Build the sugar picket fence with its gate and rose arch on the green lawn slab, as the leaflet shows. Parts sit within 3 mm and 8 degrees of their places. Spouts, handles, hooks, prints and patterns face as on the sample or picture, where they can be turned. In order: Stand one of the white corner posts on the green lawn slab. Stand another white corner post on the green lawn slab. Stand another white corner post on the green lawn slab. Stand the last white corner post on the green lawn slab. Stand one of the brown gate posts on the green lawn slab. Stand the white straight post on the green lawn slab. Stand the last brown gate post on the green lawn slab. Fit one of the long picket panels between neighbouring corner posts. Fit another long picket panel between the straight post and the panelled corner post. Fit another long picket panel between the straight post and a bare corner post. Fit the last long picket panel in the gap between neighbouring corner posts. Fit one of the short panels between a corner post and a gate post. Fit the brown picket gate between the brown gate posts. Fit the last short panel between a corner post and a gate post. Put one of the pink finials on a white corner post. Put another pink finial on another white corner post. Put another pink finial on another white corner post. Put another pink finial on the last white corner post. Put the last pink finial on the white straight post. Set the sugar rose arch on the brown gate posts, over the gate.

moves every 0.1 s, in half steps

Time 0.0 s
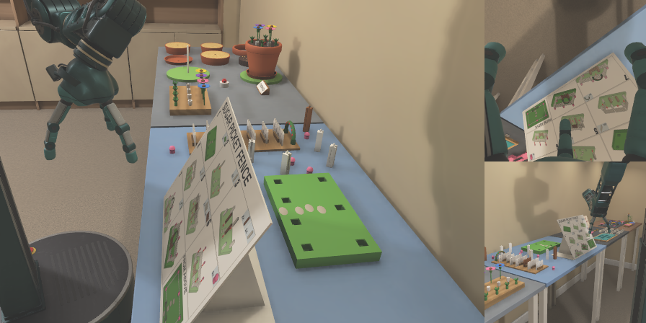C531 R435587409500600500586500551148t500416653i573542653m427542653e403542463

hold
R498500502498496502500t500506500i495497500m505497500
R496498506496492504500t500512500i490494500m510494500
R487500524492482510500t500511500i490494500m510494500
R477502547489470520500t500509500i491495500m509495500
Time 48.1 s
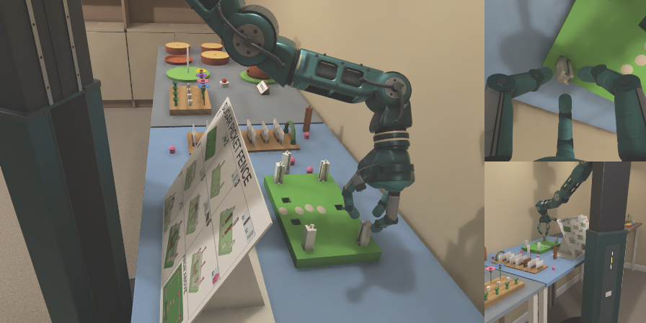C531 R569615397497600505483494598037t500473652i523514653m476514652e506536420

R500496500
hold
hold
hold
R500496508500498500500t500495500i504503500m496503501
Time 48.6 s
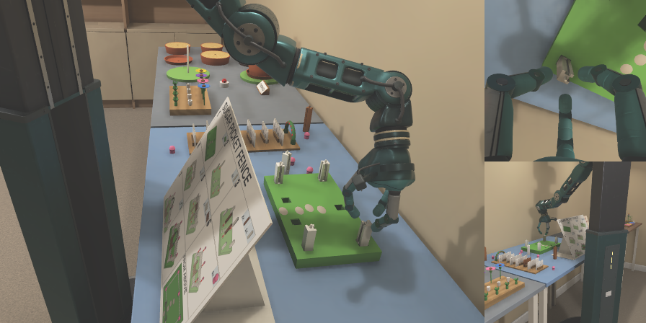C531 R569615397497600505483494598037t500473652i523514653m476514652e506536420

R501492520500494500500t500494500i505503500
R501486545499484501500
R499484571499474501500m498501500
R492486602499464501500
R481494625497458503500
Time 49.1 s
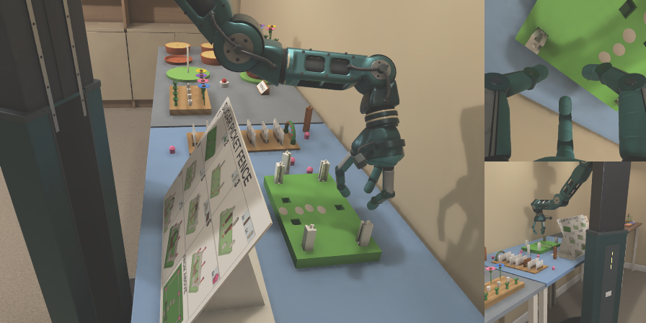C531 R569612411495600504466495594048t500467652i528516653m472516653e500541428

R466500638497452503500
R449504639497448506500
R430508632497444509500
R414508623496444507500
R401508607496446507500
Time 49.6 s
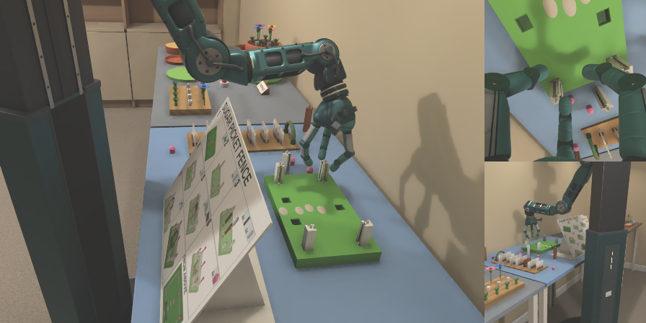C531 R551613449490599495423496564048t500467652i528516653m472516653e483552441

R389508594495446509500
R379508576493444510500
R373508559492444512500
R368506538492444512500
R366504522489444512500
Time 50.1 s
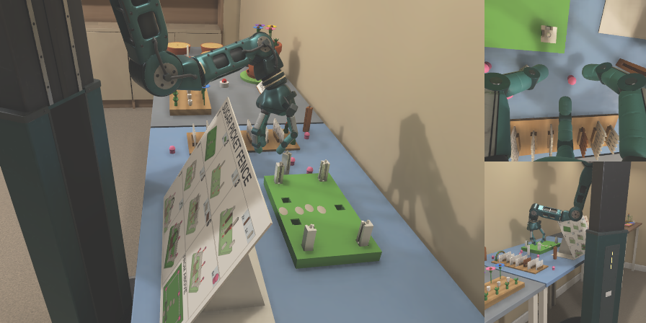C531 R518614465488597481402492519048t500467652i528516653m472516653e459560440

R367500501489446512500
R374496485489448512500
R389494472488454510500
R410492467488460510500
R437494471490470507500
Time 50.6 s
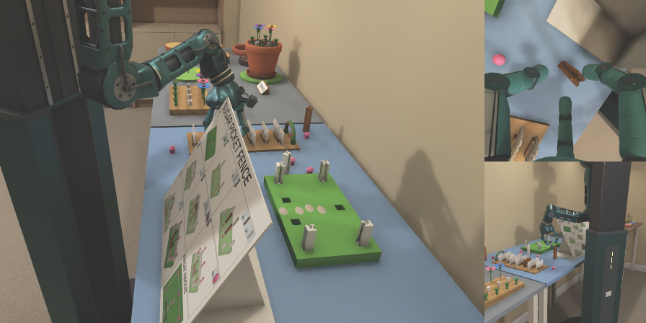C531 R490612459492594465404484478048t500467652i528516653m472516653e440561423

R460498478495480506500
R481502488497490503500
R493502496
R499502499
hold
hold
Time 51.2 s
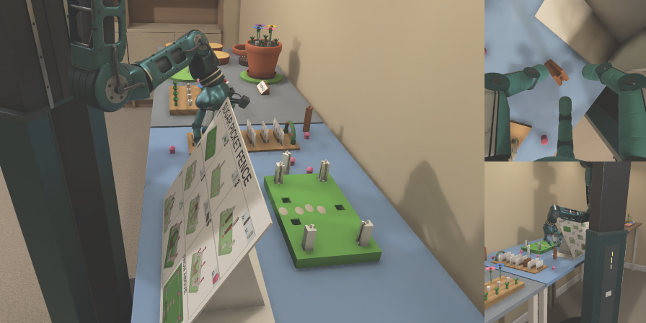C531 R486613457493593463406482472048t500467652i528516653m472516653e437561418

hold
R500512500t500506500i495497500m505497500
R500524500500500503500t500511500i490494500m510494500
R501530501t500512500i489494500m511494500
R501530501t500512500i489494500m511494500
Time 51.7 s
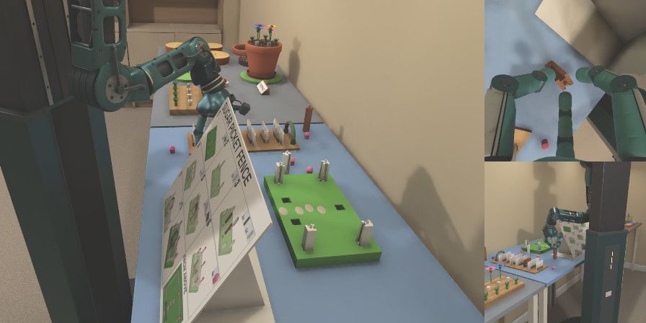C531 R486617457492593463406480472027t500478653i519511653m481511653e437561418

R500522500t500504499i495497498m505497498
R500512500t500501500i498499500m502499500
R500506500t500502499i497498499m503498499
Rt500508498i492495497m508495497
Rt500512495i486492493m514492493
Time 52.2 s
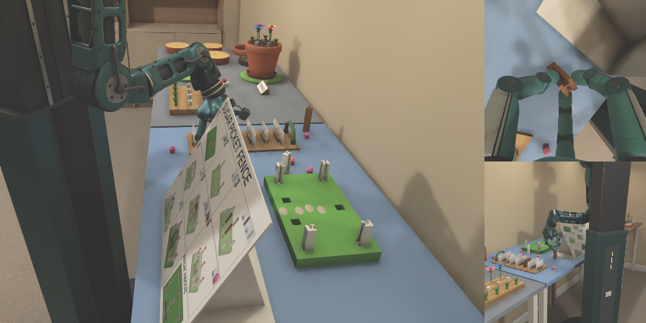C531 R486620457492593463406481472018t500482652i514508652m485509652e437561419

Rt500513494i485491491m515491491
R500494500t500510495i489493494m513492493
R506486500500502500500t500508497i493496497m510494495
R518472501500510500500m510494495
R535462503500518500500m510493495
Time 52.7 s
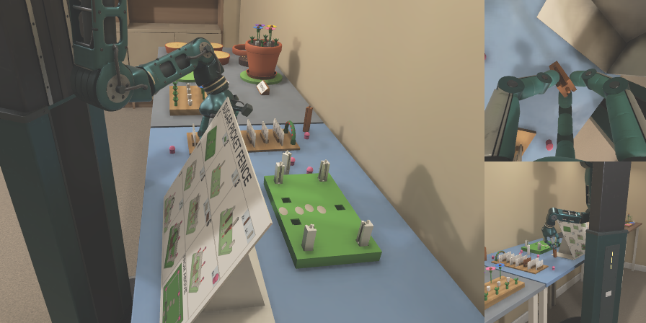C531 R488616457490593464405481476017t500483652i513508652m485508652e438561420

R557460504500532500500t500509496i493495496m510493495
R578466502499542499500
R593478492497552500500t500508496i494496496m509494495
R600490482497560500500i494496497m509493495
R598496466499564499500t500509496i492495496m511492494
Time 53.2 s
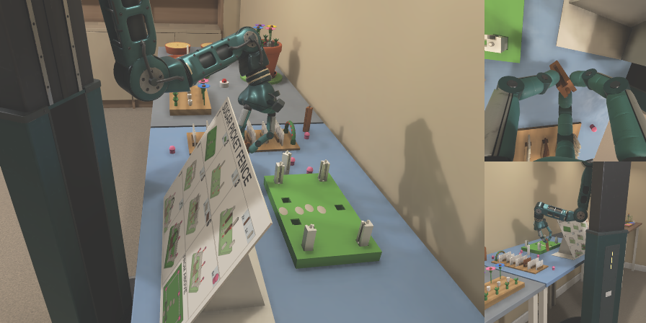C531 R510610455475592471404480520017t500483652i513508651m485509652e452561435

R592498455499564499500t500511495i490494495m513491493
R583500441499564499500t500512494i489493494m514490492
R576500431499562499500i489493494m514490492
R563500427499554499500m514490492
R550500432500546497500m514490491
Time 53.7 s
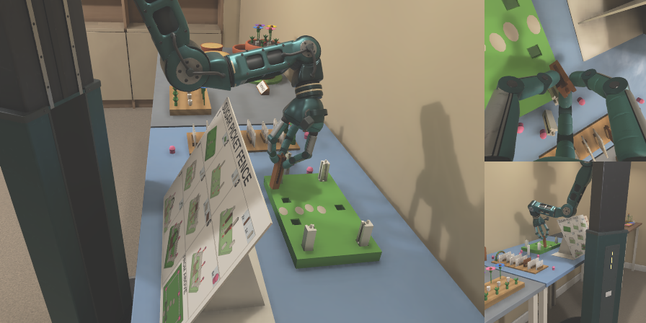C531 R529610439463592488429480567016t500483652i513507651m485508652e474556439

R532502445499536499500m514490491
R520504461499524499500m514489491
R511504480499512499500t500510495i492494495m511491493
R504502493t500509496i494496497m509492495
R501500499i494496497m509492495
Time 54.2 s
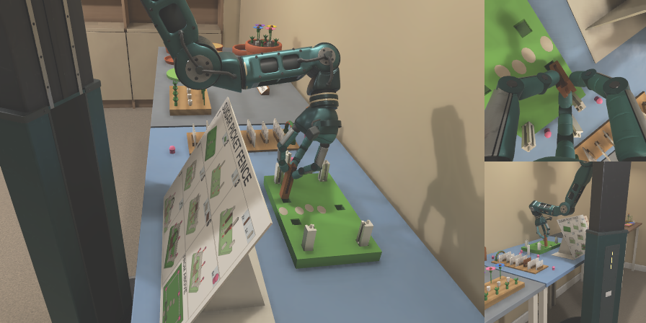C531 R534611432462592494440481578016t500483652i513507651m485508652e480554436

Ri494496497m509491495
Ri494495497m509491494
Ri494495497m509491494
R500502500500500497500i494495497m509491494
R497506500501502490500i494495497m509491495
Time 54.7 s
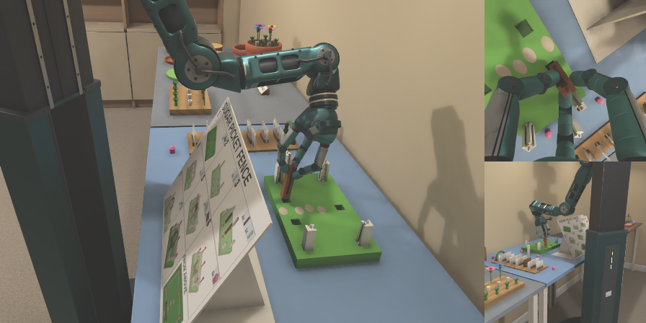C531 R534611432464593494440482578016t500483652i513508651m485509652e480554436

R494508500504502484500i494495497m509491495
R493508499504502484500i494495497m509491495
R496506499503500489500i494495497m509491494
R499506499501500493500i494495497m509491494
R500508500i494495497m509490494
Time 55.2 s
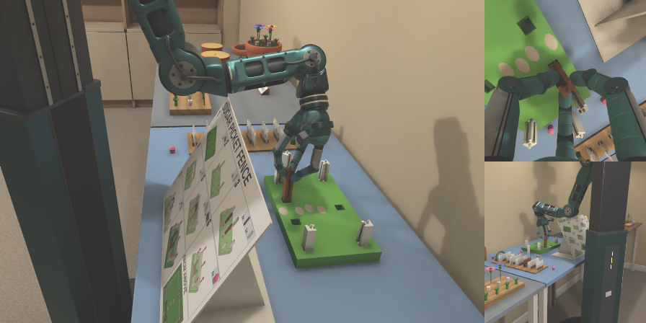C531 R533613432474596496439487578016t500483652i513508652m485509652e473557435

R501510501i494495497m509491495
R500512500i494495497m509491495
R500514500i494496497m509490494
R500518500i495496497m509490494
R500516500t500510496i494495497m510490494
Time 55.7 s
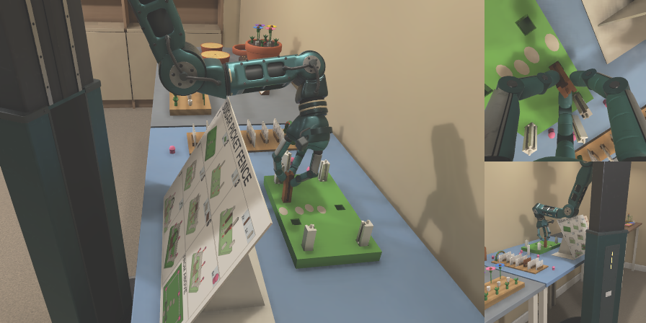C531 R533616432474596496439487578016t500483652i513508651m485509652e473557435

R500514500t500511495i492494496m511489493
R500510500t499512494i491493495m512488492
Rt499513494i490493495m513487492
R499504501t499512494i490493495m512488492
R500502500i491493495m512488492
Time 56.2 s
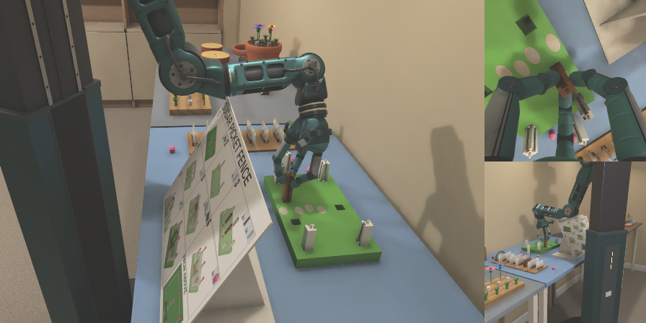C531 R533617432474597496439487578015t500483652i513507651m486508652e473557435

R500500500i491493495m512488492
Ri491493495m512487492
Ri491493495m512487492
Rt499512494i491493495m512487492
Rt500509496i493495496m510491494
Rt500503499i498498499m503497499
R500500500t500499500i501500500m499500500
Rt500499500i501501500
Rt500498500i502501500m499501500
R500494500t500498500i502501500m498501500
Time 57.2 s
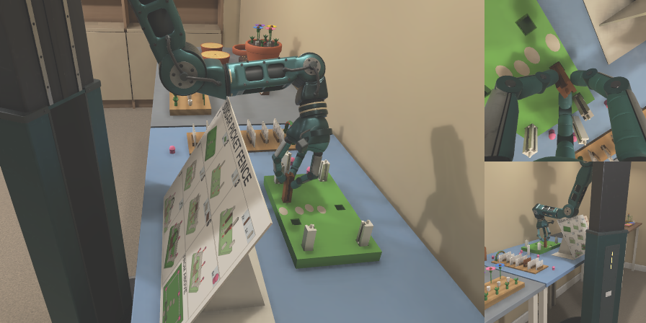C531 R533617432474596496439487578019t500481652i514508652m484509652e473557435

R500488500t500494500i506503500m495503500
R499474501t500489500i511506501m490506500
R499464504t500489500i512507501m490506500
R500462517500498497500t500492500
R502466535501496493500
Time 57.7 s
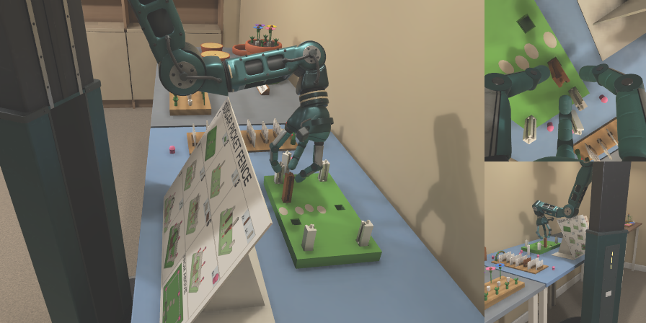C531 R533610433475597496438487578045t500469652i526515653m474515652e472557435

R503478561503492489500m498501500
R504490583502490486500
R503502599504488482500
R504510606505488480500
R504520603507488481500
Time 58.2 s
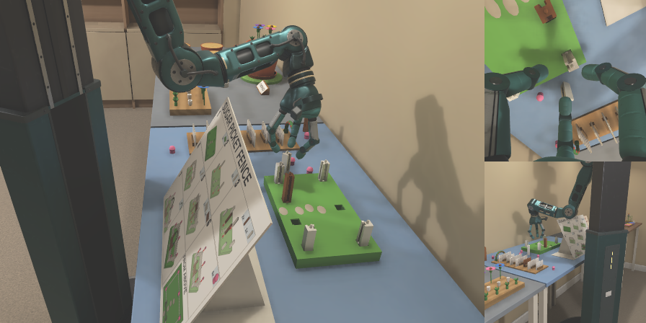C531 R534609455489599497430495571048t500467652i528516653m472516652e469557441

R505528590505490483500
R503534569505492486500
R501534548505494491500
R502524524
R502514510501500499500
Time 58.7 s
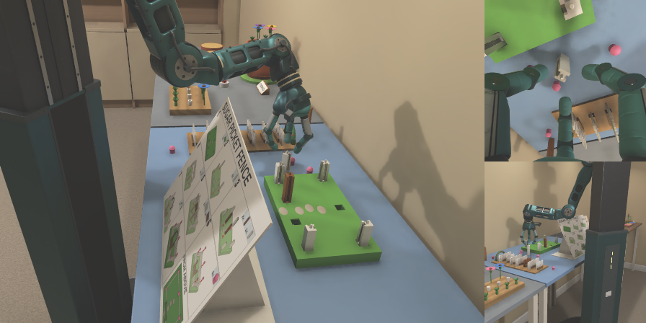C531 R535616471499600500425500567048t500467652i528516653m472516652e468557446

hold
hold
hold
R499512499t500505500i495497500m505497500
R499524499501498499500t500511500i490494500m510494500
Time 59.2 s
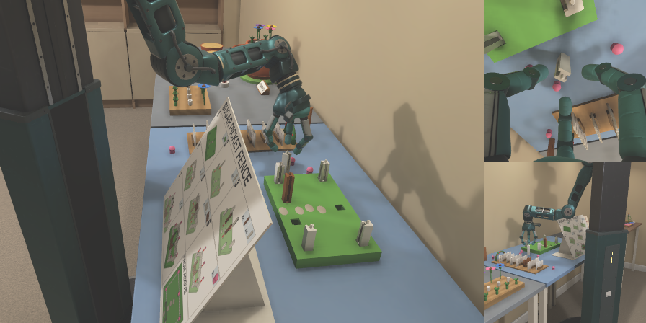C531 R535618472500600500426500567047t500468652i527516653m472516652e468557446

R501532499t500512500i489494500m510494500
R501532499t500512500i489494500m511494500
R501522501t500503499i495497498m504498498
R500512500t500506497i491495495m509495496
Rt500501500i498499500m501499500
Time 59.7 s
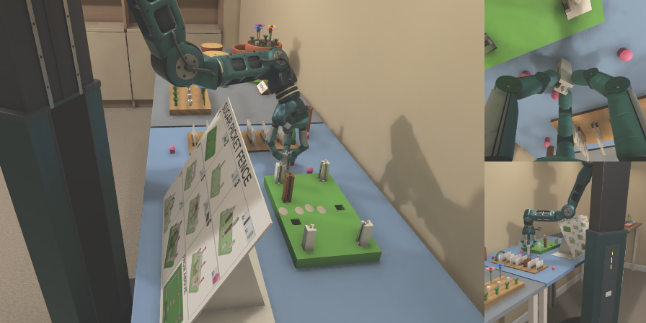C531 R536624472500600501425500566020t500481651i515509651m484509651e469557446

R499502499t500505499i493496498m506496498
Rt500509497i488493495m512493495
Rt500512495i485491492m515491492
R500496500
R503488497500502500500t500510495i486492492
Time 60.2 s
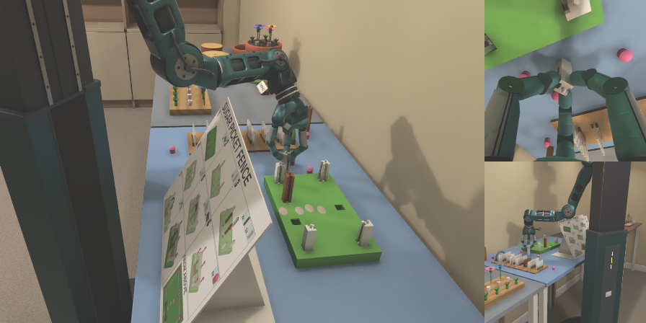C531 R536624472500600501425500566016t500484652i513508652m485509652e468557446

R511472486500508500500
R519458468500514500500
R531452450500522500500m515491492
R543454431500530500500
R556466415499536501500
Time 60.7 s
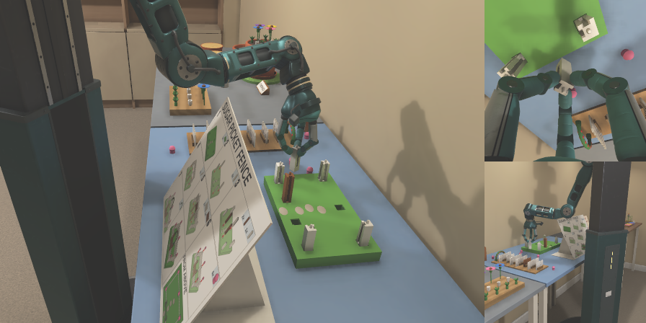C531 R542614462501600501436500577016t500484651i514508652m485509652e472556444

R562480402499542501500
R565492396500544500500
R562498399499544499500
R557504411499540499500
R549508422497534500500
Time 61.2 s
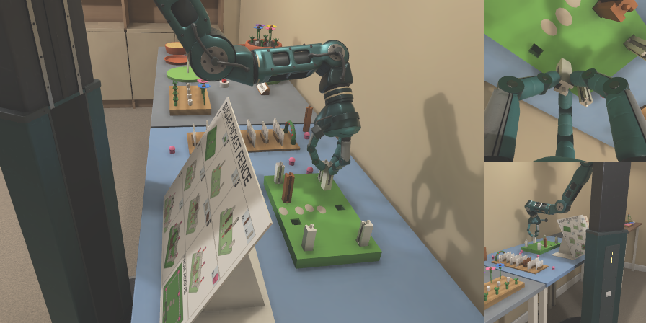C531 R558612436500600501470499595016t500484651i513508652m485509652e488549439

R534512444500524500500
R523514464500516500500
R512514481499510499500t500509496i485493492
R507508493i485493492
R500504500i485493492
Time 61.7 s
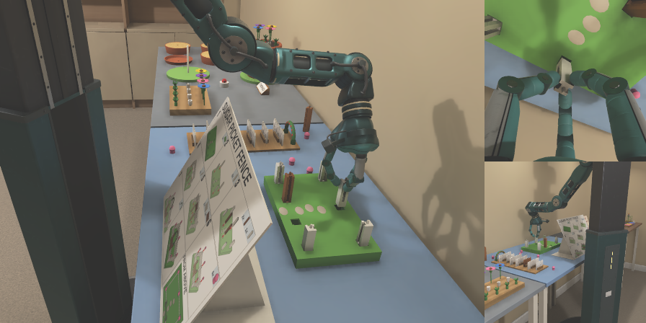C531 R564615427500600500483500599016t500484652i513508652m485509652e496544436

Ri485493492
Ri485493492
Ri485493492
Ri485493492
R500504500501496501500i485494492
R501506499500492503500i485494492
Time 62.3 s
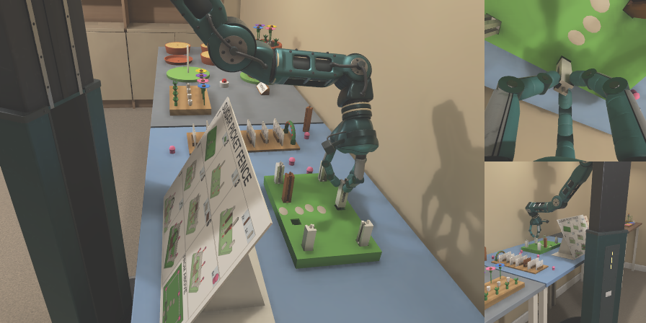C531 R564616427500600501482499598016t500484652i513508652m485509652e496544436

R501506499500492503500i485494492
R500506500501494501500i485494492
R500506500i485494492
R500506500i485494492
R500510500i485494492m516492492
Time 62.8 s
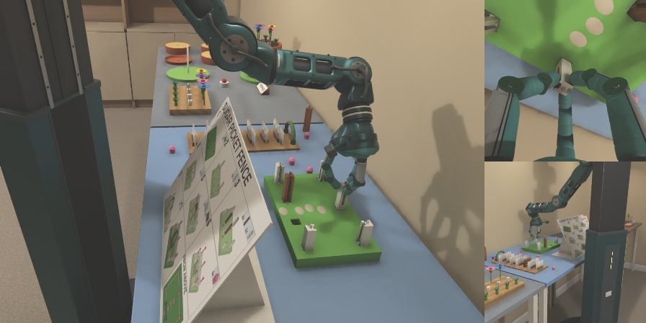C531 R564617427499600501478499598016t500484652i513508652m485509652e497544436

R500512500i485494492m516492492
R500514500i485494492m516492492
R500516500i485494492m516492492
R497518500i485494492m516492492
R500516500i485494492m516492492
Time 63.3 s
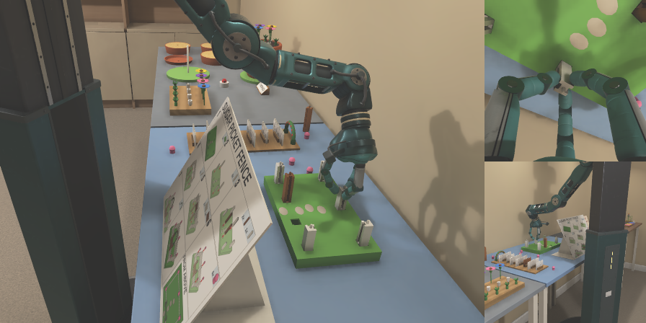C531 R564621427499600501478499598016t500484652i513508652m485509652e498543436

R500510500i485494492m516492492
Ri485495492m516492492
Ri485495492m516492492
R500502500i485495492m516492492
Ri485495492m516492492
R500502500i485495492m516492492
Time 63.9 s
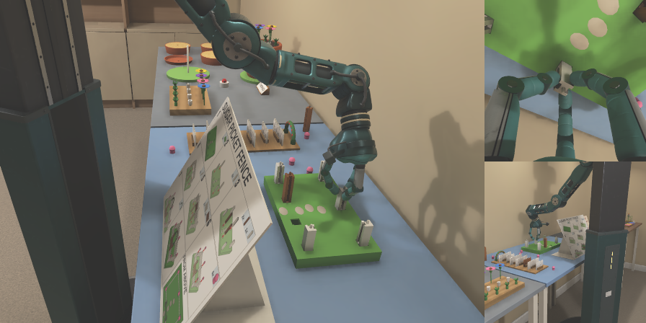C531 R564621427499600501478499598016t500484652i513508652m485509652e498543436

Ri485495492m516492492
Ri485495493m516492492
Rt500507497i488496495m512494494
R500500500t500502499i496499498m504498498
Rt500499500i501500500m499500500
Rt500499500
R500500500t500498500i501501500m499501500
R500494500t500498500i502501500m498501500
R500484500t500494500i506503500m495503500
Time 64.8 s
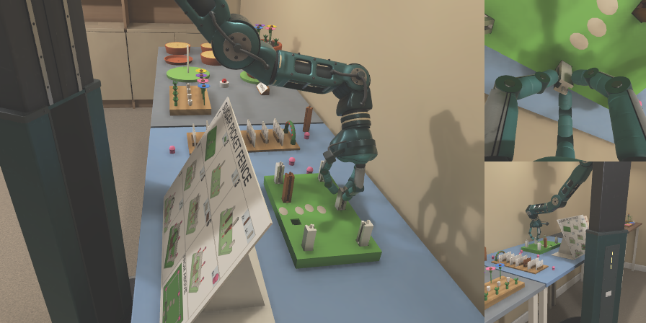C531 R564620427499600501478499598022t500481652i516509652m482510652e498543436

R500468497500498500500t500488500i511506500m490506500
R498452490500496500500t500488500i511507500m490506500
R493440469500488500500
R491434445500476500500
R488444420500466500500
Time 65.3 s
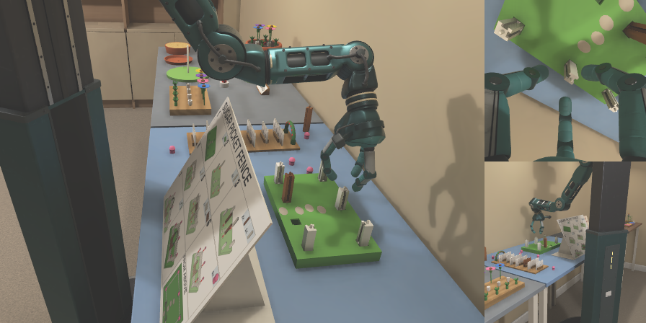C531 R563608421499600501469499595047t500468652i527516652m472516652e492547433

R487456403500458500500
R486476396499456499500
R484490400499458499500
R486500421499466499500
R493504444499474499500
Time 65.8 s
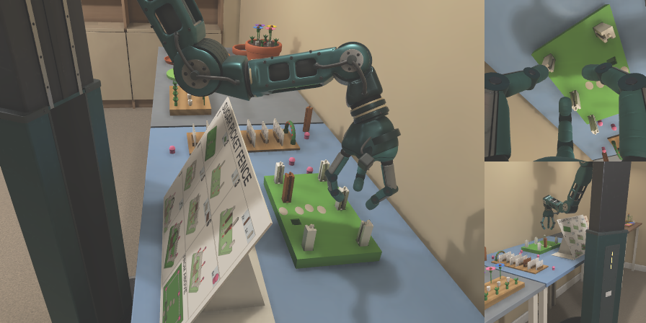C531 R559602395500600500436500577048t500468652i528516652m472516652e484552422

R496504469500486500500
R498504487499494501500
hold
hold
hold
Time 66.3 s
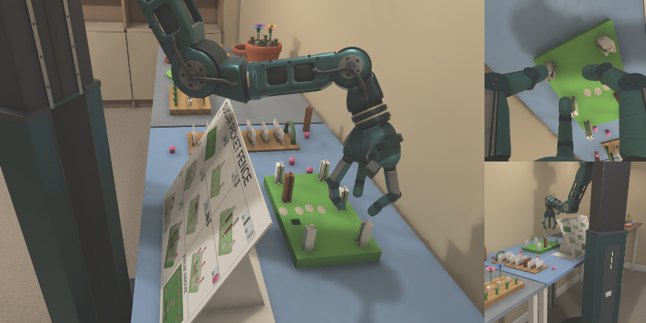C531 R559603393500600500432500574048t500468652i528516652m472516652e483552421

B500500503
B500500512
B500500525
B500500539
R500500503 B500500551
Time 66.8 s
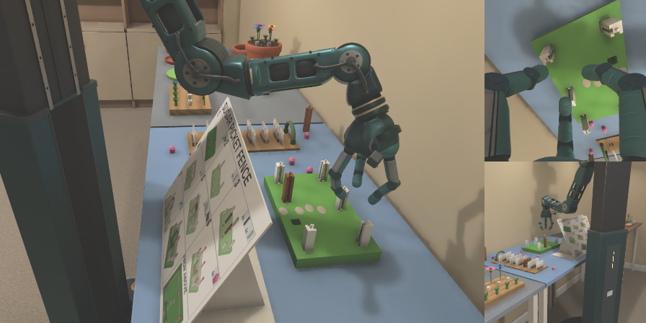C531 R562603404500600500427500568048t500468652i528516652m472516652e484552424

R501500504 B500500561
B500500568
B500500574
B500500578
R498500501 B500500579
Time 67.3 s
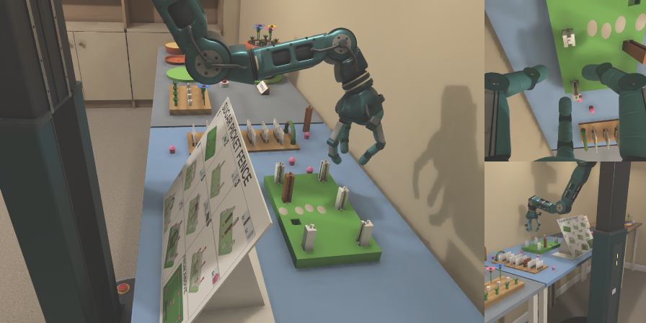C531 R566603436500600500413500549048t500468652i528516652m472516652e485552439

B500500577
B500500573
B500500567
B500500559
B500500549
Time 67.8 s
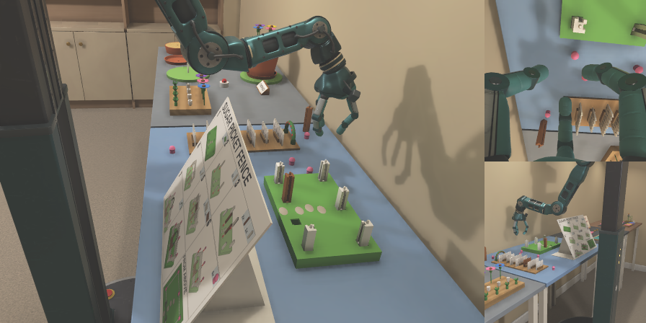C531 R560603475500600499403500524048t500468652i528516652m472516652e482552454

R501500498 B500500537
B500500524
B500500511
R501500496 B502500511
B506500524
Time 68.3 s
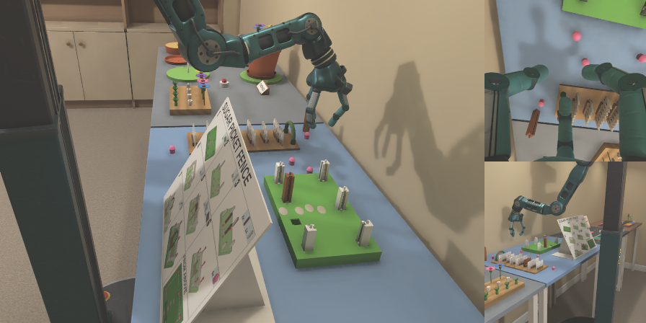C531 R557603483500600499401500517048t500468652i528516652m472516652e481552459

R500500502 B510500544
B513501557
R501502506500500500500 B515501562
B514501558
B511500545
